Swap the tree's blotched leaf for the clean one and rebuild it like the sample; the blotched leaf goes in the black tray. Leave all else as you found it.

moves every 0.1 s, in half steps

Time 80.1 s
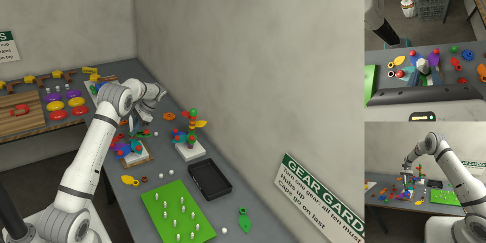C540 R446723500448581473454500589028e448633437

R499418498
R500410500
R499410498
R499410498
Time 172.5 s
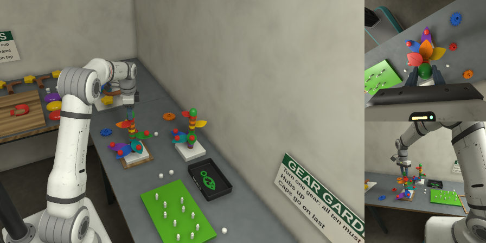C540 R447701501500600500499500600035e431608415

R499500498501616502500
R499500498503616501500
R499500498500616500500
R500500500500616500500
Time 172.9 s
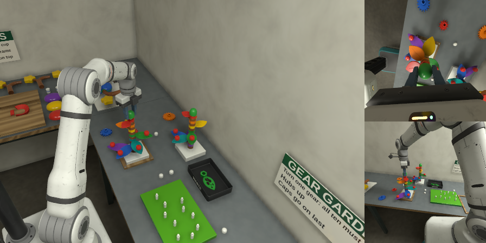C540 R447701501500600500571500570035e431608415

R500500500500614500500
R500500500500594500500
R500500500502568499500
R499500498502536499500
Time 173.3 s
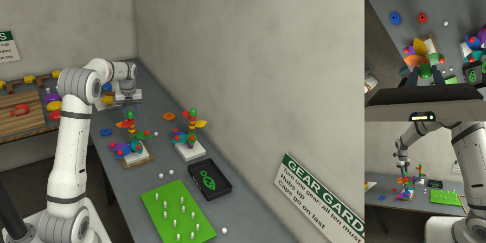C540 R447701501500600500599500512035e431608415

R499500498502514499500
hold
R500500500500500500500
hold
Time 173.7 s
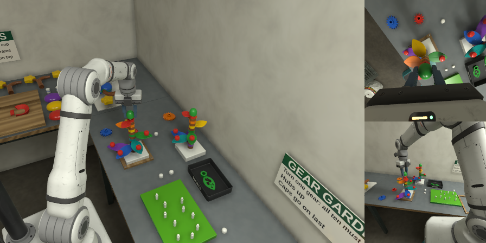C540 R447701501500600500600500506035e431608415

hold
hold
R500500500500500500510
R500500500500500500509
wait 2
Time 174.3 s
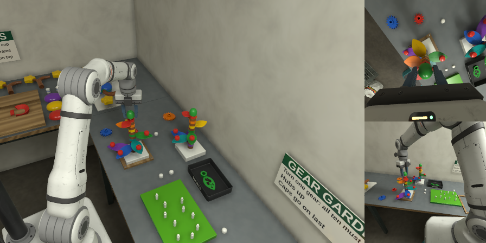C540 R447701501500600500600500506044e431608415

hold
hold
R500500500500490500500
R500498500500466500500
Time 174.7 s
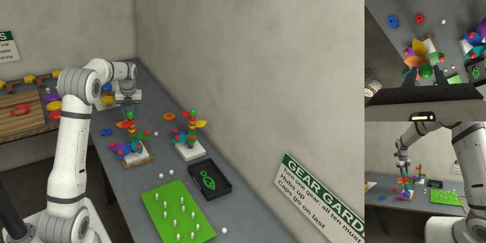C540 R447701501500600500599500510044e431608415

R500500500500436500500
R500500500500410500500
R499500498500394500500
R500498500500386500500
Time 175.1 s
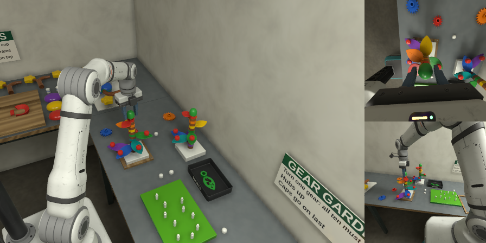C540 R447701501500600500574500567044e431608415

R500498500500386500500
R500500500500386500500
R500500500500386500500
R500500500500384500500
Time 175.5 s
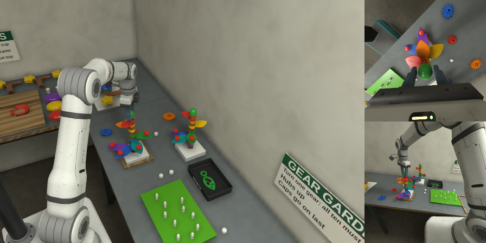C540 R447701501500600500504500600044e431608415

R500500500500386500500
R500500500500386500500
R499500498502386499500
R499500498502386499500
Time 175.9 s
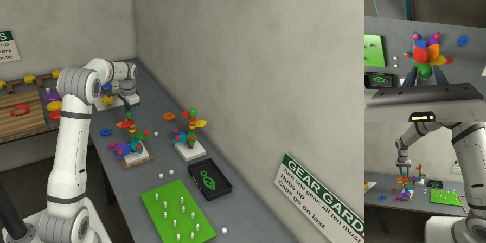C540 R447701501500600500431499572044e431608415

R500498500499386498500
R500498500499386498500
R500500500499384498500
R499500498500386500500
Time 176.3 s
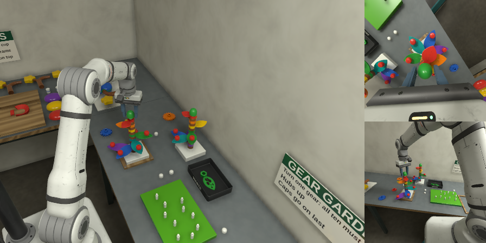C540 R447701501500600500400500501044e431608415

R500500500500386500500
R500500500500386500500
R500500500499386498500
R500500500499386498500
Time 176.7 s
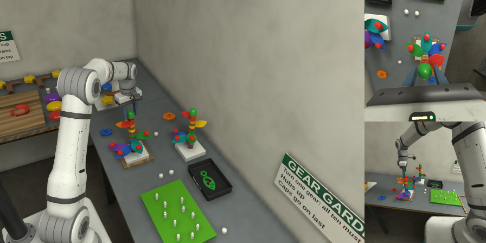C540 R447701501500600500422500437044e431608415

R500500500500396500500
R502500499500420500500
R502498499500448500500
R500498500500476500500
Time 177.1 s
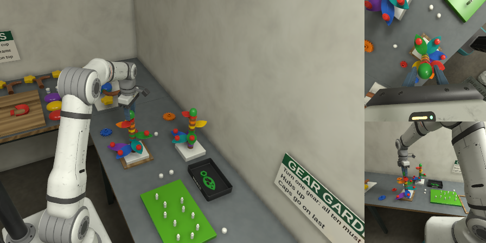C540 R448701501500600500472500404044e431608415

hold
hold
R500500500500500500460
R500500500500500500460
R500500500500500500460
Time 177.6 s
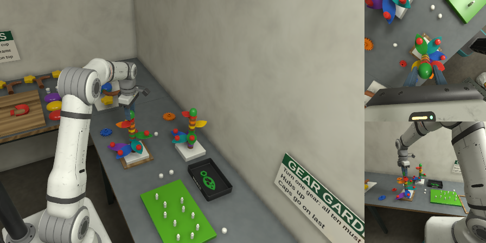C540 R448701501500600500472500404036e431608415

R499500498500500500464
hold
hold
R500500500500508500500
R500500500500528500500
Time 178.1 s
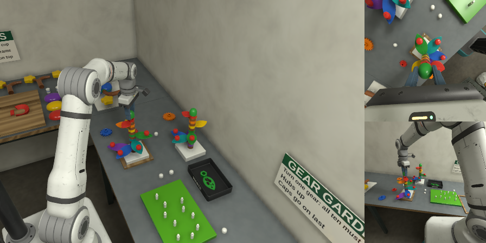C540 R448701501500600500471500404035e431608415

R499500498500554500500
R499500498500584500500
R499500498500604500500
R500500500500614500500
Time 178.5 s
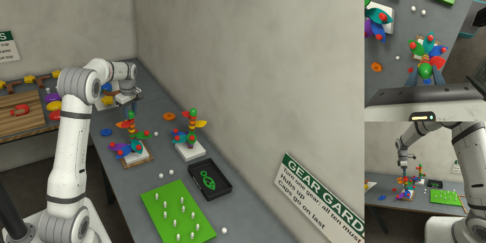C540 R447701501500600500427500432035e431608415

R500500500500616500500
R500500500501616502500
R500500500501616502500
R499500498500616500500
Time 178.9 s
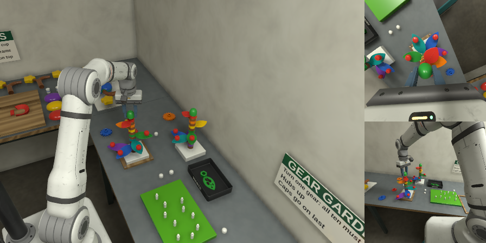C540 R448701501500600500400500505035e431608415

R500500500500616500500
R500500500501616502500
R500500500501616502500
R499500498500616500500
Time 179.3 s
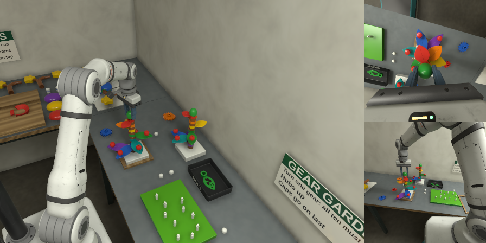C540 R448701501500600500434500576035e431608415

R499500498500616500500
R500500500501616502500
R500500500501616502500
R500500500500616500500
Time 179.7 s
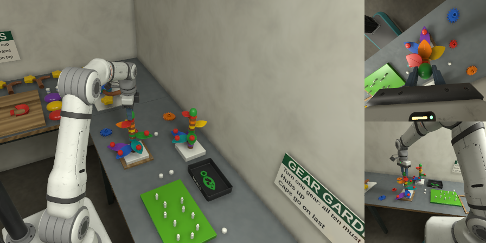C540 R448701501500600500509501600035e431608415

R500500500502616499500
R500500500502616499500
R500500500502616499500
R500500500500616500500
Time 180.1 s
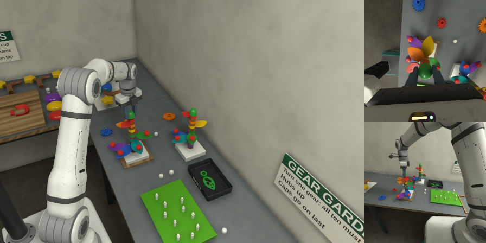C540 R447701501500600499578500562035e431608415

R500500500502606499500
R499500498502582499500
R499500498502552499500
R500500500500524500500
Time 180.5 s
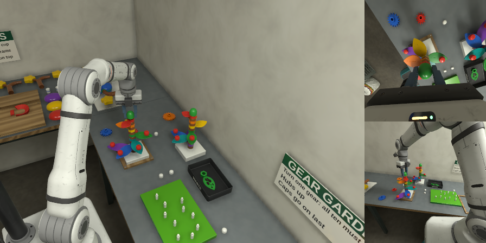C540 R447702501500600500600500509035e431608415

hold
hold
hold
R499500498502500499510
R500500500502500499509
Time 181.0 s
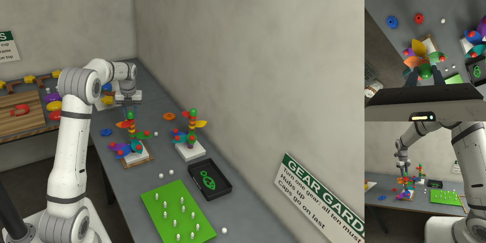C540 R447702501500600500600500505035e431608415

hold
hold
R500500500500490500500
R499498498500464500500
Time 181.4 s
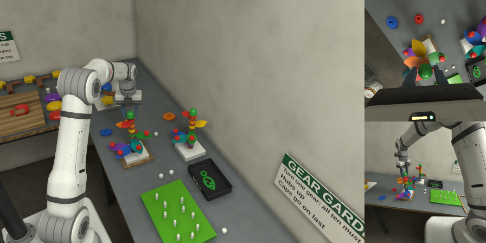C540 R447702501500600500600500508044e431608415

R500500500500436500500
R500500500500412500500
R500500500500398500500
R500498500500390500500
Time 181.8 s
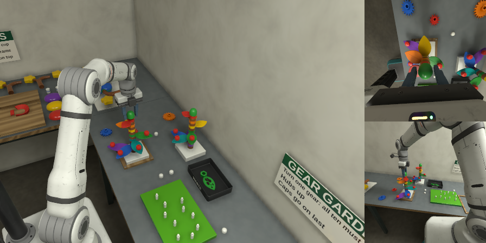C540 R447702501500600500581500559044e431608415

R500498500499390498500
R500500500499390498500
R499500498500390500500
R499500498500390500500
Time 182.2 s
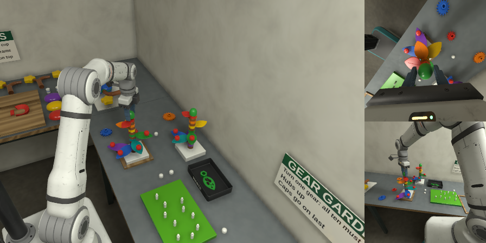C540 R447702501500600500517500598044e431608415

R500500500500390500500
R500500500500390500500
R500500500500390500500
R500498500499390498500
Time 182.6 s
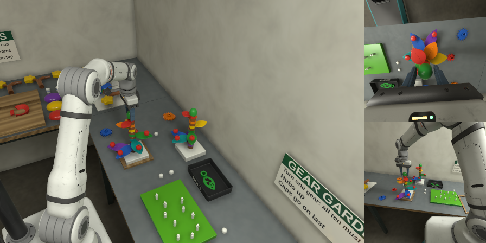C540 R447702501500600500444500583044e431608415

R500500500499388498500
R500500500500388500500
R502500499500390500500
R500498500500390500500
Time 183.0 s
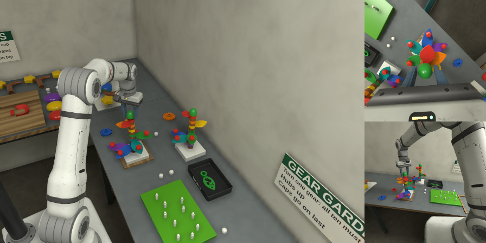C540 R448702501500600500402500521044e431608415

R498500501499390498500
R500500500500390500500
R500500500500390500500
R502498499500390500500
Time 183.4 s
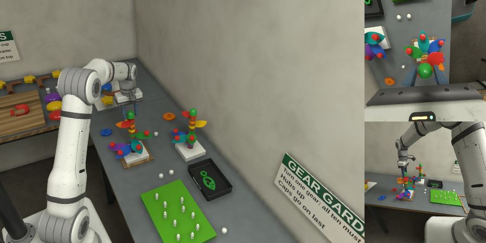C540 R448702501500600500415500447044e431608415

R499500498501390497500
R499500498502390499500
R499500498500398500500
R501498502500422500500
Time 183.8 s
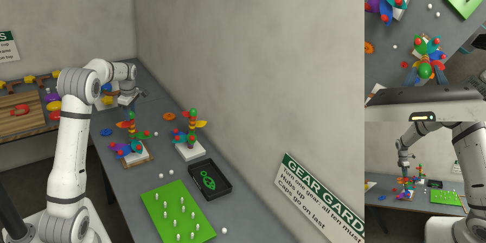C540 R447702500500600500474500403044e431608415

R501500502499450498500
R500500500500476500500
hold
hold
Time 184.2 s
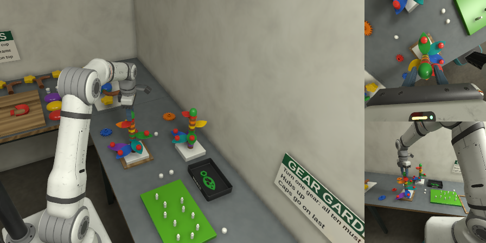C540 R448702501500600500497500400044e431608415

R500498500500502500460
R500498500500502500460
R500500500500500500460
R499500498500500500460
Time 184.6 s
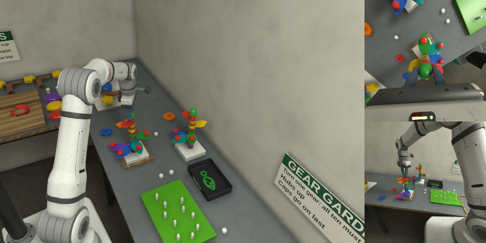C540 R448701501500600500496500400035e431608415

hold
hold
R500500500500508500500
R500500500500528500500
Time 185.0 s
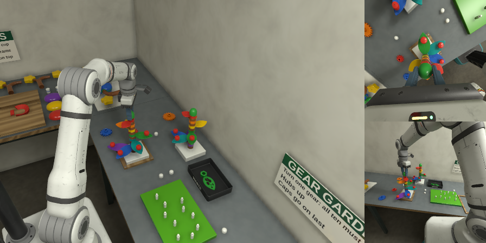C540 R448701501500600500493500400034e431608415

R500500500500554500500
R499500498500582500500
R499500498500602500500
R500502500500612500500
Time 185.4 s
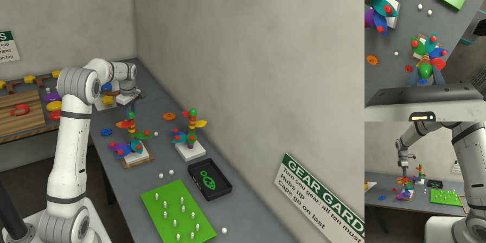C540 R447702501500600500438500421034e431608415

R500502500500614500500
R500502500501614502500
R499502498501614502500
R499502498501614502500
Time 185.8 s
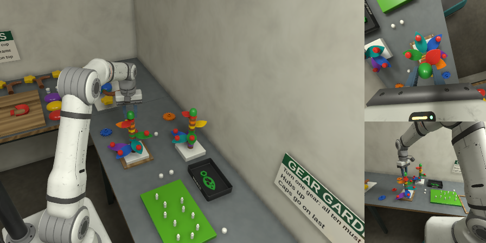C540 R448702501500600500401500489034e431608415

R500502500500614500500
R498502501499614503500
R500502500501614502500
R499502498501614502500
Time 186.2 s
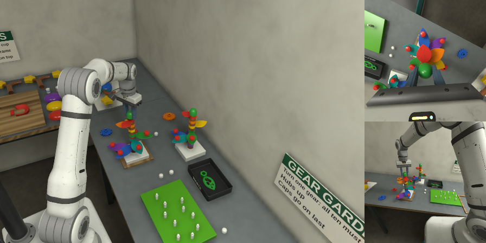C540 R448702501500600500416500555034e431608415

R499502498501614502500
R500502500501614502500
R500502500501614502500
R500502500501614502500
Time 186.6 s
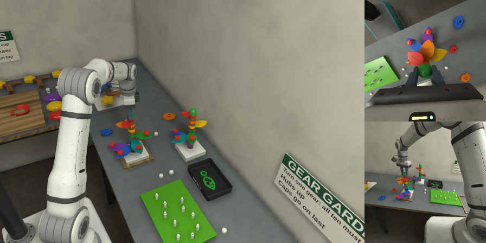C540 R448702501500600499490501599034e431608415

R500502500503614501500
R500502500502614499500
R500502500502610499500
R500502500500598500500
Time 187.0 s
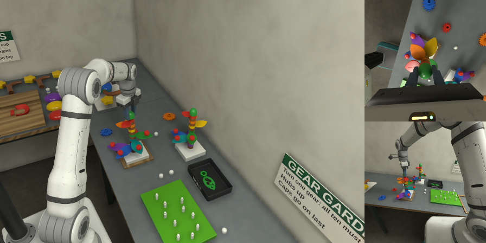C540 R447702501500600500562500578034e431608415

R500502500502586499500
R500500500502574499500
R500500500502562499500
R500500500500548500500
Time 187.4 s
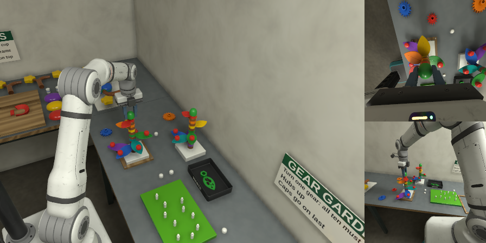C540 R447702501500600500591500541034e431608415

R500500500500534500500
R500500500502520499500
hold
R500500500500500500500
hold
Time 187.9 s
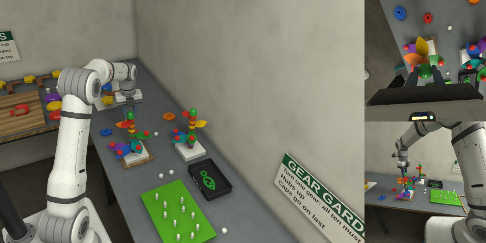C540 R447702501500600500595500532034e431608415

hold
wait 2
R500500500500500500526
hold
hold
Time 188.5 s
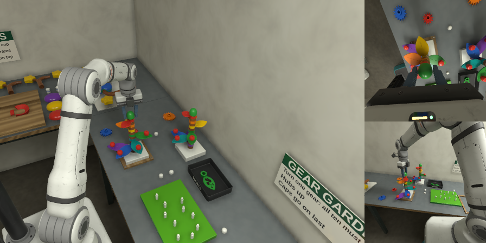C540 R447702501500600500595500532045e431608415

hold
hold
hold
R500494500
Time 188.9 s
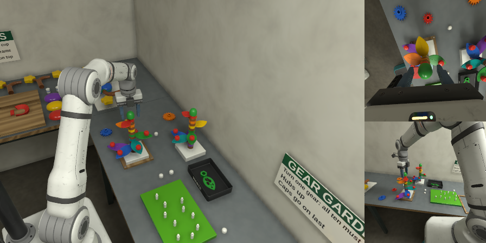C540 R447702501500600500595500532060e431608415

R500478500
R501456497
R499428494
R496414480
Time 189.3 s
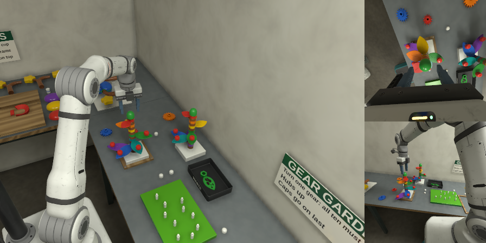C540 R447692500500600500595500532060e431606412

R489420449
R484436418
R481456395
R480472393
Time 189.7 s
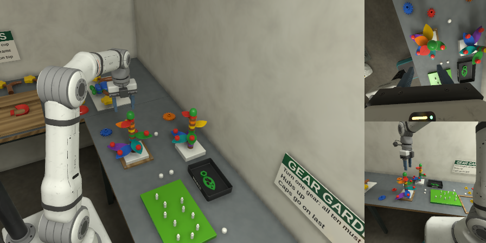C540 R445680486500600500595500532060e428598397

R487486419
R493492452
R497498477
R496500488
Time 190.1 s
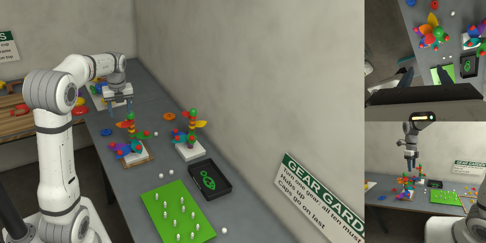C540 R443678474500600500595500532060e426594385

R497500495
hold
hold
hold
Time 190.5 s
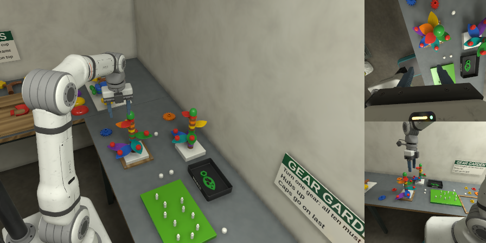C540 R442678474500600500595500532060e426594385

hold
hold
hold
hold
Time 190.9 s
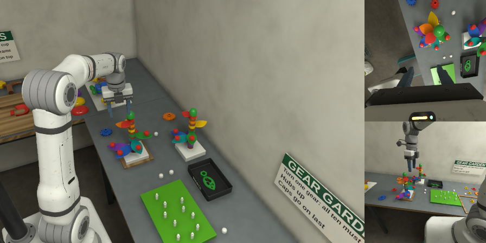C540 R442678474500600500595500532060e426594385

hold
hold
hold
hold
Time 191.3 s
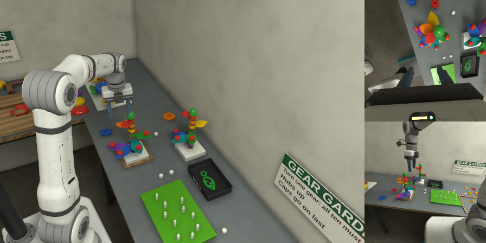C540 R442678474500600500595500532060e426594385

done
